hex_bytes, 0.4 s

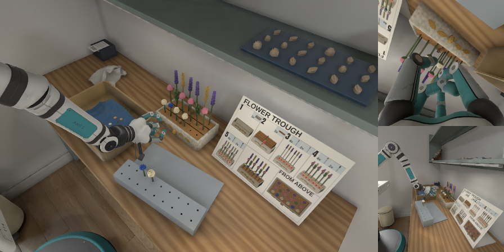R -106 708 604, 64 46 62, -57 -27 78, 38, tips 0 -25 147, -11 3 116, 17 23 147, -16 23 146, 21 7 90. Base. Camera 847, 1 76 65, 100 -2 0

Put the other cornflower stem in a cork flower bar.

94D7725D0A6B6E794DC11800800800800800800800800800800800800800800800800800800
